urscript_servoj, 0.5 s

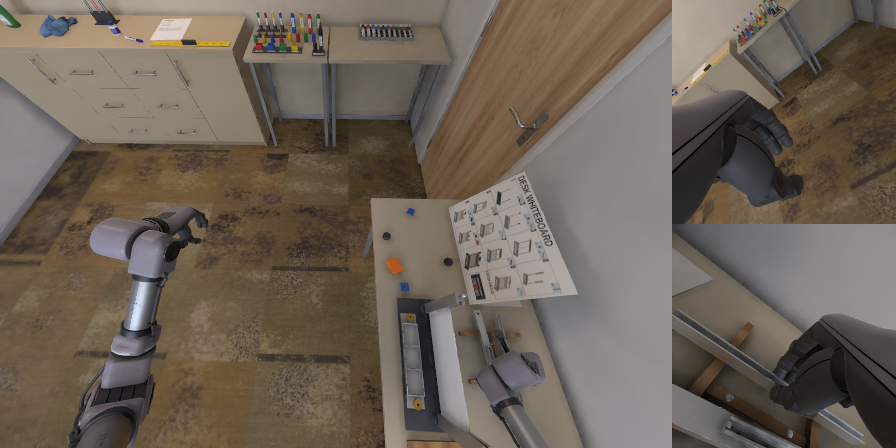R joints -40 34 98 -14 -69 117, 165 -568 34, 0 -7 -100, -2 -100 7, 5, tips 15 37 124, 21 58 125, 5 58 125, -11 40 63, -27 38 56. L joints 8 35 117 30 -84 15, 501 401 286, 1 0 -100, -100 0 -1, 33, tips 15 -22 124, 23 -71 126, 5 -71 126, -11 -40 66, -27 -38 59. Torso joints 532. Base. Head 0 63. Camera 223 0 885, 45 0 -89, 0 -100 0
servoj([-0.6953, 0.5888, 1.7070, -0.2403, -1.2105, 2.0442]) # right
rq_move(241) # right
set_thumb([0.015, 0.037, 0.124]) # right
set_index([0.021, 0.058, 0.125]) # right
set_middle([0.005, 0.058, 0.125]) # right
set_ring([-0.011, 0.040, 0.063]) # right
set_little([-0.027, 0.038, 0.056]) # right
servoj([0.1399, 0.6054, 2.0422, 0.5194, -1.4600, 0.2617]) # left
rq_move(166) # left
set_thumb([0.015, -0.022, 0.124]) # left
set_index([0.023, -0.071, 0.126]) # left
set_middle([0.005, -0.071, 0.126]) # left
set_ring([-0.011, -0.040, 0.066]) # left
set_little([-0.027, -0.038, 0.059]) # left
set_torso([0.532])
set_base([0.000, 0.000, 0.0000])
set_head([-0.0003, 1.0997])

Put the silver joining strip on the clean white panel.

servoj([-0.7736, 0.6837, 1.8311, -0.1734, -1.2833, 2.0971]) # right
rq_move(255) # right
set_thumb([0.018, 0.064, 0.111]) # right
set_index([0.020, 0.042, 0.119]) # right
set_middle([0.005, 0.045, 0.119]) # right
set_ring([-0.011, 0.040, 0.058]) # right
set_little([-0.027, 0.038, 0.053]) # right
servoj([0.1400, 0.6063, 2.0420, 0.5200, -1.4597, 0.2618]) # left
set_index([0.023, -0.070, 0.126]) # left
set_ring([-0.012, -0.041, 0.066]) # left
set_base([0.000, 0.000, -0.0002])
